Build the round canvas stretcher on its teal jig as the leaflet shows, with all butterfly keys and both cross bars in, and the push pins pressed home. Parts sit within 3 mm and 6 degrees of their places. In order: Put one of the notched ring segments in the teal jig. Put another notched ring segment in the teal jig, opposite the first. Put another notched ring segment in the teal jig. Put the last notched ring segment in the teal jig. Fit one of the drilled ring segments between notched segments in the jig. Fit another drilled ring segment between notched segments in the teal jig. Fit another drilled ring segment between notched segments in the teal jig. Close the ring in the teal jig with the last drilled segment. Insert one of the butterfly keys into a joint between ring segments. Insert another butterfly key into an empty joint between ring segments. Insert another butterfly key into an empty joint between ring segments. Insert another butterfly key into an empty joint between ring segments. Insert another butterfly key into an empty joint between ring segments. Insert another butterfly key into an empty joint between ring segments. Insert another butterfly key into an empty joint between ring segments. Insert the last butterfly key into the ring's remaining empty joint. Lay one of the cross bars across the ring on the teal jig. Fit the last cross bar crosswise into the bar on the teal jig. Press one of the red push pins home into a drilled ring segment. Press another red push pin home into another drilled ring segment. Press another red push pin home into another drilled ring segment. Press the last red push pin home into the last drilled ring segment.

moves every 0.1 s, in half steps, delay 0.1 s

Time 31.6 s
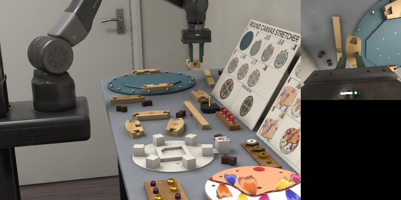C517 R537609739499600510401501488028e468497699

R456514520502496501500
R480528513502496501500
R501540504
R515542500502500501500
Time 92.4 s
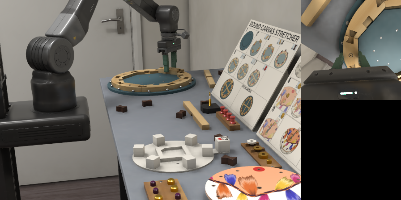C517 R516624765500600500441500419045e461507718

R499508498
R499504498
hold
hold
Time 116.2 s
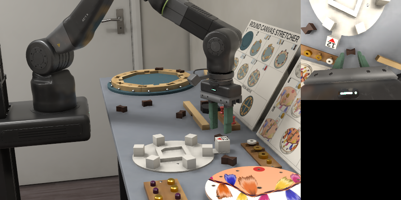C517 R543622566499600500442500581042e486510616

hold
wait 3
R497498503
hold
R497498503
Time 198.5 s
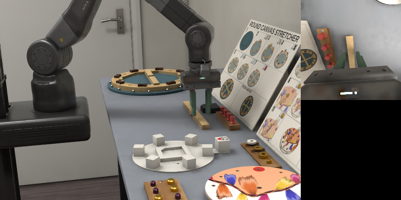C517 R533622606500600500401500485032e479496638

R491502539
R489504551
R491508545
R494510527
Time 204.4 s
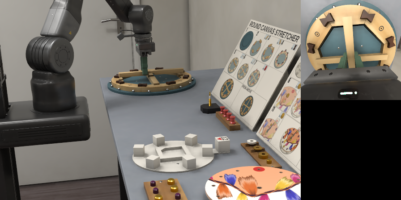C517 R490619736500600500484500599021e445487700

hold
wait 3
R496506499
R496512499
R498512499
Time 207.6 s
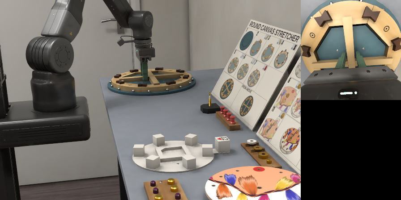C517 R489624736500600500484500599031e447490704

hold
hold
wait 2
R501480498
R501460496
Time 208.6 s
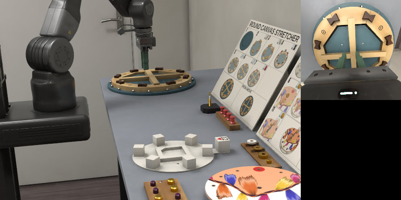C517 R491612734500600500482500598029e443485696

R541492418500482500500
R546492407500480500500
R547492403498478499500
R547494403499478498500
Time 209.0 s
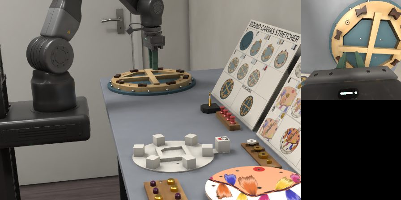C517 R500610715500600501468499595026e446482687

R547494403499478498500
R548492402498478499500
R547492403498480499500
R547492403500480500500
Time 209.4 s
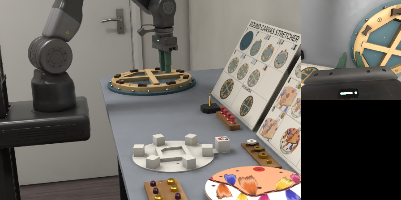C517 R512608691500600500451500587026e452481676

R549494404500478500500
R549494404498478499500
R547494403498478499500
R549494404499478498500
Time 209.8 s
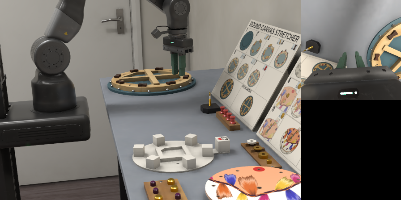C517 R523607670500600501437499578026e458482668

R549496404499478498500
R549498406498478499500
R547500405498480499500
R547502405498480499500
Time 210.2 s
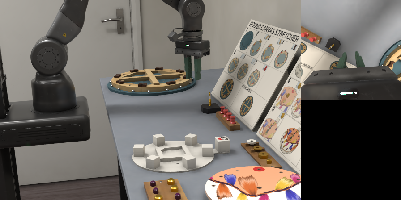C517 R534606649500600501425499566026e466486659

R549502406498478499500
R548504408498478499500
R545506411498480499500
R541508416498482499500
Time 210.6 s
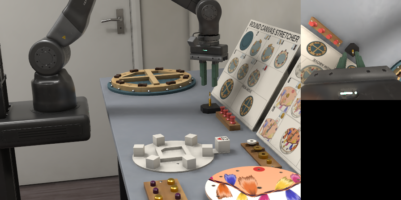C517 R544607631500600501416499555026e473490652

R531516436500486500500
R523524459501490498500
R511532483
R501534496498498499500
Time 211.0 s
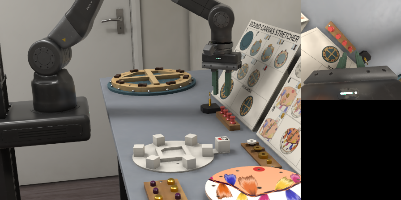C517 R551612618500600501411500546026e481496645

R498526501
R499516504
hold
hold
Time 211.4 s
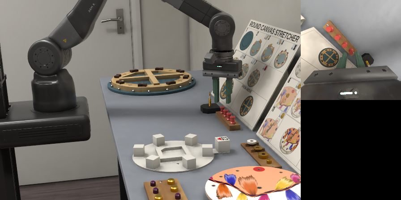C517 R551617618500600500411500546026e485499644

R498498501
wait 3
R497498503
hold
R497498503
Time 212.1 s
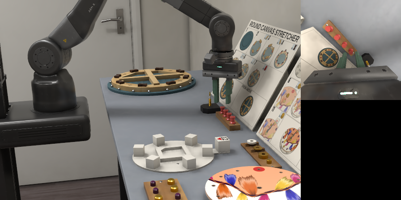C517 R551617619500600500411500546026e485499645

hold
hold
hold
R498508501
R499516502
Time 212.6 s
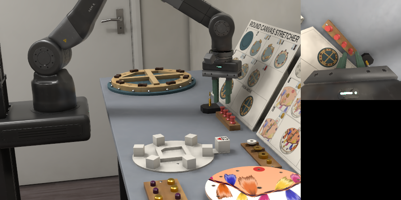C517 R551618619500600500411500546026e485499645

R499522502
R499522502
R498516501
R498508499
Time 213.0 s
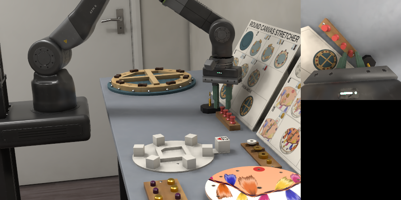C517 R551623619500600500411500546026e487501645

R498502499
hold
R498498501500500500474
hold
hold
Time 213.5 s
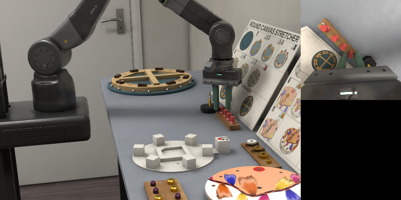C517 R551623619500600500411500546016e488502644

hold
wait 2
R498494501
R498488501
R498484501
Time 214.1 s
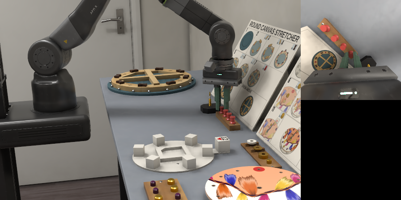C517 R551623619500600500411500546014e488502644

R498480501
R500468500
R501454502
R507438511501500498500
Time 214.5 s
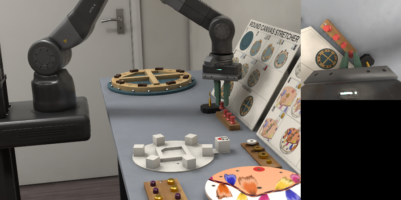C517 R551618619500600500411500546014e485500645

R510434524502500499500
R504452549502500499500
R494478575502500499500
R489490595502500499500
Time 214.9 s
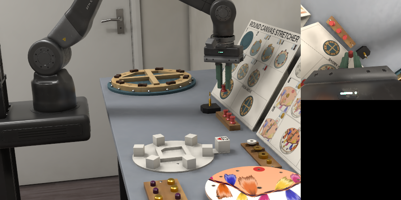C517 R553606627501600502411500546014e479494650

R484492604
R481492607502500499500
R478496608
R478496608
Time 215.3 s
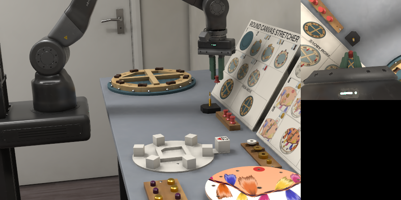C517 R550605647502600503411500546014e475491658

R476498608
R473498607
R473498607
R471500606
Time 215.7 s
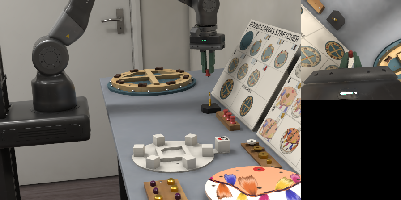C517 R545604671502600503411500546014e470489668

R469502605
R469500604
R469500604
R469502604
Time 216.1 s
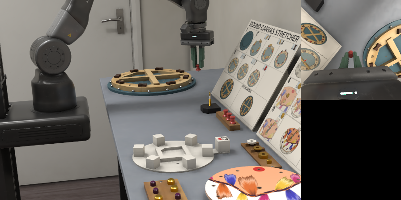C517 R538605697502600503411501546014e465489681

R467504605499500502500
R467504605
R467502603
R466502602500500500500
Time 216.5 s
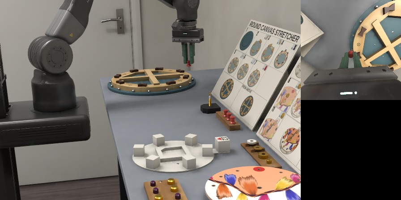C517 R532606718501600502411500546014e463490689

R466502602
R467502603
R468502601
R468502601499500502500
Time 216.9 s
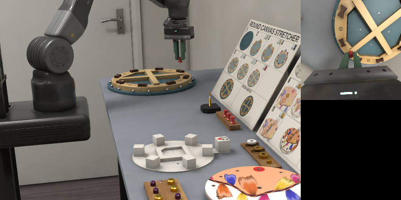C517 R524607744501600501411501546014e459495703

R470504595
R474512574
R479522550
R486532525
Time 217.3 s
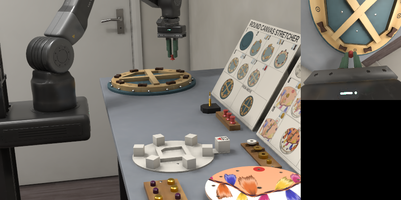C517 R518609763500600500411500546014e458501713

R491538508500500500500
R494530498
R497518497
R497508497
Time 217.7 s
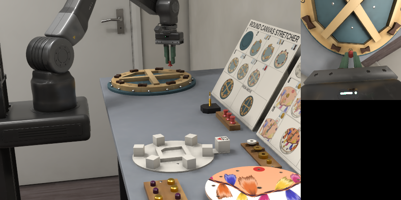C517 R517616766500600500411500546014e459504716

hold
hold
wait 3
R499498496
hold
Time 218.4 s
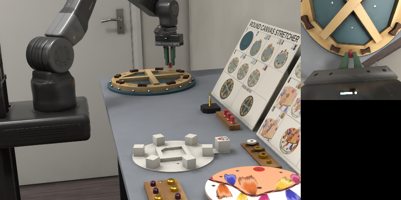C517 R516617766500600500411500546014e460504716

hold
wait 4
R499500498
R501504496
R501506496
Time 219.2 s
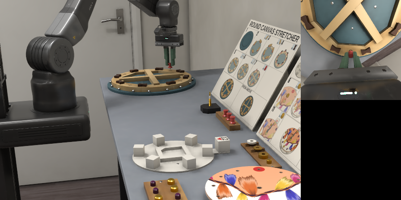C517 R516617765500600500411500546014e460504716

R499506498
R498506499
R498506499
R498506499
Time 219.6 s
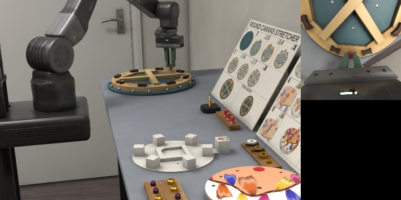C517 R517619765500600500411500546014e460505717

R498508499
hold
hold
hold
R499510498
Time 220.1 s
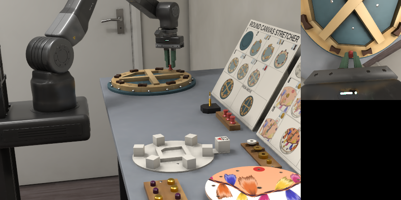C517 R517619765500600500411500546014e460505717

R499514498
R499518498
R497522497
R497522497
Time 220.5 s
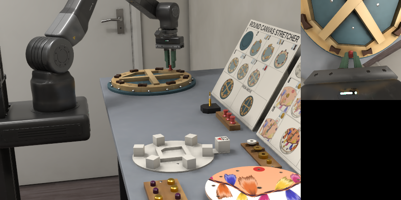C517 R517620765501600500411500546014e461505718

R497514497
R499508498
R499500498
hold
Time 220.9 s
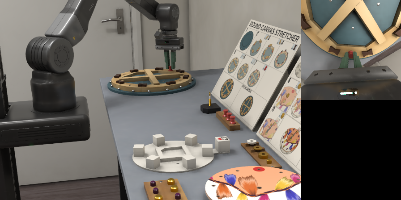C517 R517621765501600500411500546014e461506718

hold
hold
R499500498500500500510
R499500498500500500509
hold
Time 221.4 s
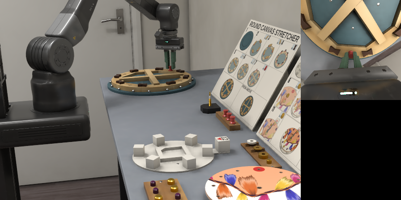C517 R517621765500600500411500546015e461505717

R499498498
hold
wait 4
R499484498
R499470498
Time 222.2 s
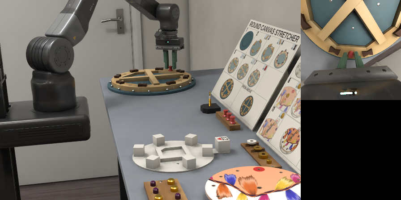C517 R517621765500600500411500546023e461505717

R501458490
R502454478500500500503
R508466452
R515482427
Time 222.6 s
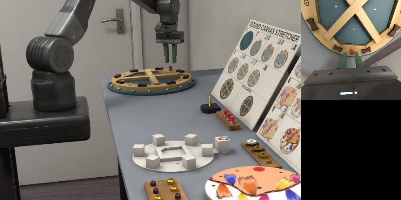C517 R517612762500600500411500546023e459500712

R521492408
R522494398
R521492394
R522492392
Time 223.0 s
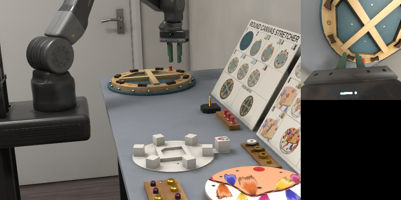C517 R522610745500600500411500546026e460495703

R524494392
R523492394
R523492394
R521492394
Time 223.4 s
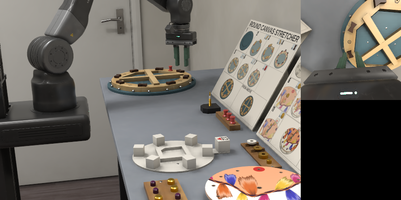C517 R528609718500600501411500546026e463490689

R521492394
R523490394
R523494394
R523494394
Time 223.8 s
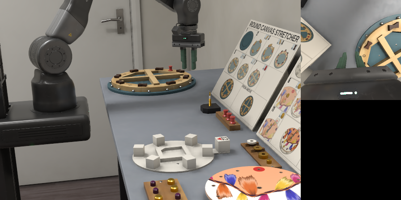C517 R532608698500600501411500546026e464488681

R523492394
R521494394
R522496396
R522496396
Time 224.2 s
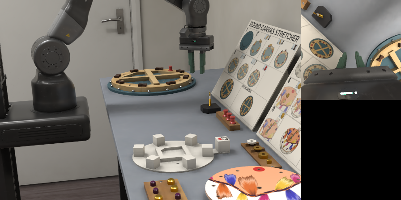C517 R538606674500600501411500546026e467488670

R523496394
R521498394
R522502396
R522504396
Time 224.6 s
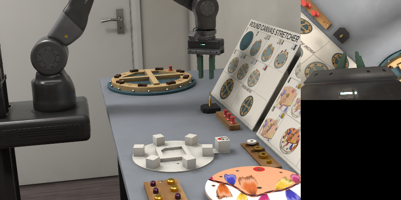C517 R543606651500600501411500546026e472489660

R522504396
R520506396
R521506400
R519510408
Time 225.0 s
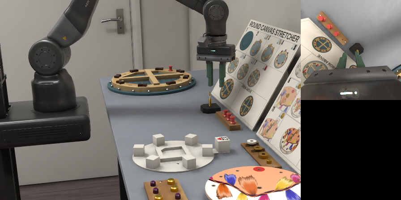C517 R549607627500600501411500546026e478493649

R515516427
R510522451
R503528476
R500532494
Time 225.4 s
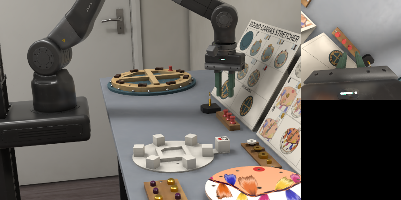C517 R553612610500600501411500546026e484499640

R498526501
R497514503
R497506503
hold
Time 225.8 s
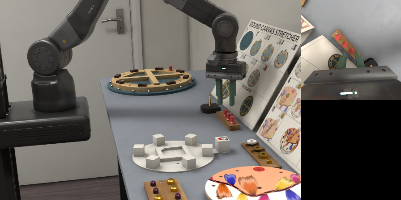C517 R552617610500600500411500546026e486501640

hold
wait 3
R497498503
hold
R499498504
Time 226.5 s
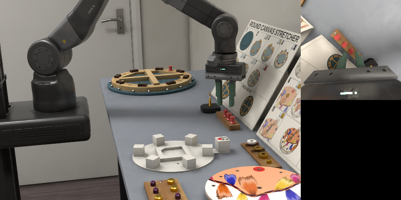C517 R552617610500600500411500546026e486501640

hold
hold
R498508501
R498516501
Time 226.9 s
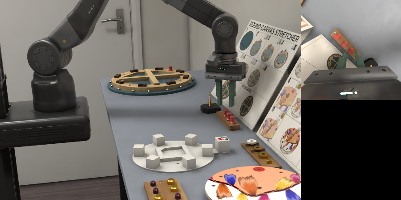C517 R553617610500600500411500546026e486501640

R499522502
R499522502
R498516501
R498508501
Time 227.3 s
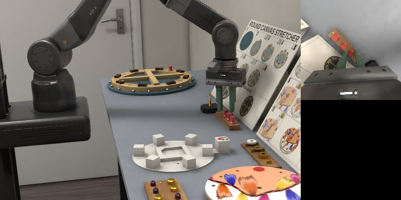C517 R553623610500600500411500546026e489504640

R498504501
R498500501
hold
R498498501500500500474
hold
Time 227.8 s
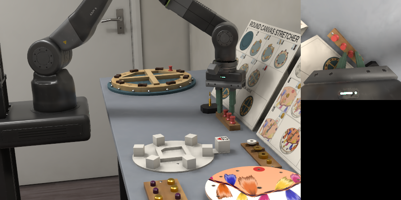C517 R553623610500600500411500546026e489504640

hold
hold
hold
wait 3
R498494501
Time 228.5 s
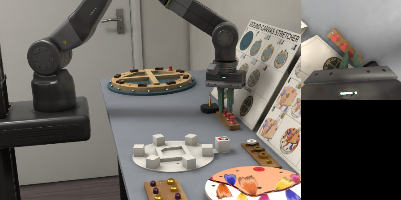C517 R553623610500600500411500546014e489504640

R498488501
R498482501
R499478502
R500468500
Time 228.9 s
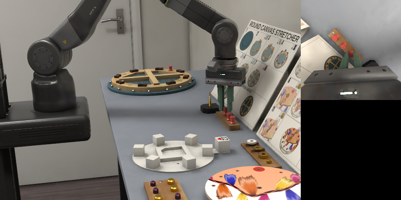C517 R553620611500600500411500546014e487502640

R499456502
R500438508
R498428520
R493444544
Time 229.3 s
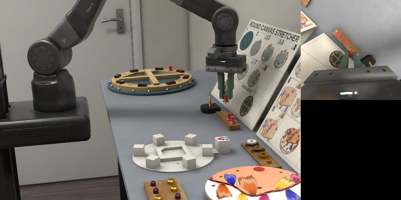C517 R553608612500600500411500546014e482497642

R486470569
R480486590
R474488601
R473490605
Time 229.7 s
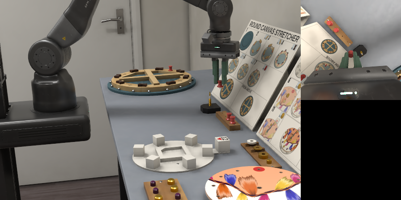C517 R550604628500600500411500546014e477493649

R473492605
R471496604502500499500
R471496604
R471498604
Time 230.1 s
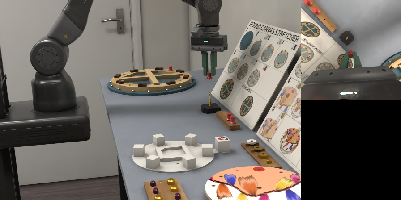C517 R544602651501600500411501546014e471488659

R469500604
R467504603
R469504604
R470504602
